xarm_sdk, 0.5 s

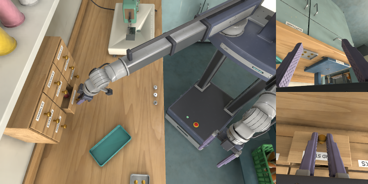R 876 -396 162, 41 -41 -82, 70 71 -1, 17. L 619 170 151, 50 0 -87, 0 100 0, 80. Camera 901 51 888, -31 -35 -88, -74 67 -1
right.set_servo_cartesian([876.3, -395.6, 162.1, -179.6, 35.2, 135.6])
right.set_gripper_position(182)
left.set_servo_cartesian([619.0, 170.3, 150.9, 179.9, 29.9, -180.0])
left.set_gripper_position(850)

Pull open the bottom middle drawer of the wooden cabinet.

right.set_servo_cartesian([833.0, -353.7, 162.7, -180.1, 35.0, 135.2])
right.set_gripper_position(7)
left.set_servo_cartesian([618.5, 170.5, 151.2, 179.9, 29.9, -180.0])
